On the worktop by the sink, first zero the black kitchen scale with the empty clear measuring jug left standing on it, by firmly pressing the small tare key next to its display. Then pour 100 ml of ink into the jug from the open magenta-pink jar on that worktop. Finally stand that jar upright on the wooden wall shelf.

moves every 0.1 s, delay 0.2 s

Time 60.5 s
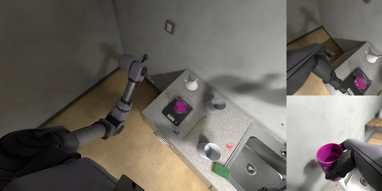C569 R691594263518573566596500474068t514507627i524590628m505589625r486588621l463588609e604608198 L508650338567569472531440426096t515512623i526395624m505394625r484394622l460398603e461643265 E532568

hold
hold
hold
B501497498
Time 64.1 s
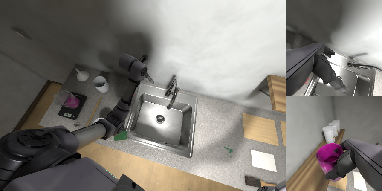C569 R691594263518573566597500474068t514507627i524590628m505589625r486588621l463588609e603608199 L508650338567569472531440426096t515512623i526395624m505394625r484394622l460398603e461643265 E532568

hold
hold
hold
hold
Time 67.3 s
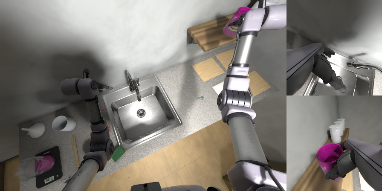C569 R621596393472574562591500540068t514507627i524590628m505589625r486588621l463588609e590602283 L441650321569569520571440462096t515512623i526395624m505394625r484394622l460398603e451643234 E493569

R487521520
R494521508
R498516503
R500512501
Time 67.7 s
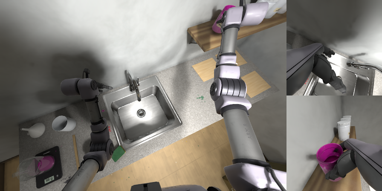C569 R614603405472573562591500541068t514507627i524590628m505589625r486588621l463588609e579593291 L441650321569569520570440462096t515512623i526395624m505394625r484394622l460398603e451643234 E493569

R500511500
hold
R500505499
hold
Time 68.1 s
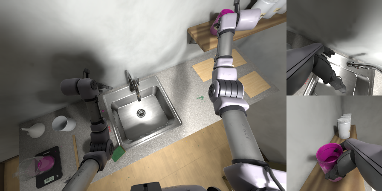C569 R614607405472573563591500540068t515507627i524590628m505589625r486588621l463588609e578595290 L441650321570569520570440462096t515512623i526395624m505394625r484394622l460398603e450643234 E493569

hold
R500502500
R500501500t501519499i500494501m500489499
Rt500506500i500498500m500496500
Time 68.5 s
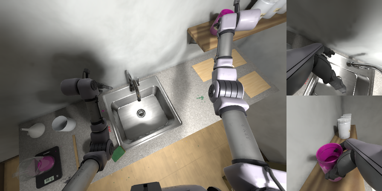C569 R614607405472573563591500540068t515507627i524590628m505589625r486588621l463588609e579596290 L441650321570569520570440462096t515512623i526395624m505394625r484394622l460398603e450643234 E493569

Rt500499500i500501500m500501500
Rr500501500l500501500
Rm500501500r500502500
Rt500500501i500501500m500501500l500502499
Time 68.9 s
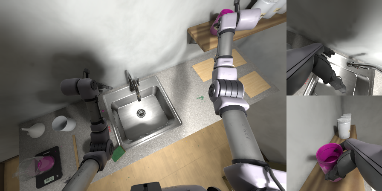C569 R614607405473573563592500540071t515505626i524591628m505590625r486588621l463588609e578595290 L441650321570569520570440462096t515512623i526395624m505394625r484394622l460398603e450643234 E493569

Rr500502500
Rm500501500
R500499499t500501500i500501500m500501500r500502500l499504499
R502494495t500495499i501505499m500506500r499506500l499507498
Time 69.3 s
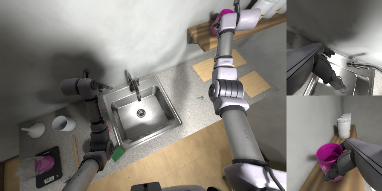C569 R614607405472573563591500540075t515502627i525593627m505591625r485590622l463587610e578595290 L441650321570569520570440462096t515512623i526395624m505394625r484394622l460398603e450643234 E493569

R504488490t500488497i501510497m500511500r499511500l498511496
R506483486t500487497i501511497m500514500r499510500
R507481484i501507498r499508500l498509496
R509476480t500495499r499506500
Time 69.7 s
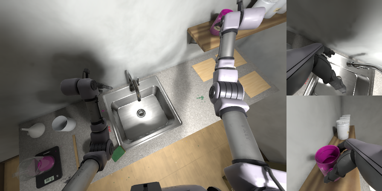C569 R615604402473573563592500540089t515496625i525600626m505599625r485599622l462595607e580597289 L441650321570569520570440462096t515512623i526395624m505394625r484394622l460398603e450643234 E493569

R511472476i500501500
R512469474t501498500
R512470474
R509475479t500499500
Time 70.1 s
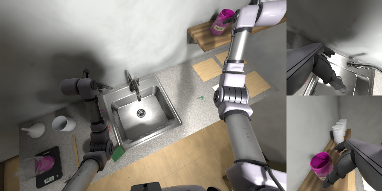C569 R619593393473573563592500540096t515489623i526606624m505606625r484606622l460602603e586600286 L441650321570569520570440462096t515512623i526395624m505394625r484394622l460398603e450643234 E493569

R507482484
R504490491
hold
hold
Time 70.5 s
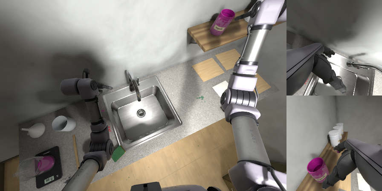C569 R623583384473573563592500540096t515488623i526606624m505606625r484606622l460602603e592600283 L441650321570569520570440462096t515512623i526395624m505394625r484394622l460398603e450643234 E493569

hold
hold
hold
hold
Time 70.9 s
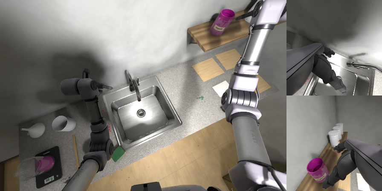C569 R623583384472573563592500540096t515488623i526606624m505606625r484606622l460602603e593600283 L441650321570569520570440462096t515512623i526395624m505394625r484394622l460398603e450643234 E493569

hold
hold
hold
hold
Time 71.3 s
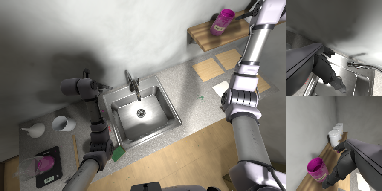C569 R623583384472573563591500540096t515488623i526606624m505606625r484606622l460602603e593600283 L441650321570569520570440462096t515512623i526395624m505394625r484394622l460398603e450643234 E493569

hold
hold
hold
hold
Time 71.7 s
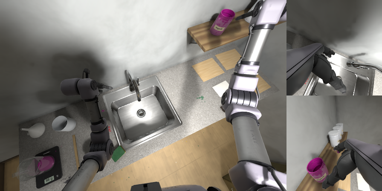C569 R623583384472573563591500540096t515488623i526606624m505606625r484606622l460602603e593600283 L441650321570569520570440462096t515512623i526395624m505394625r484394622l460398603e450643234 E493569

hold
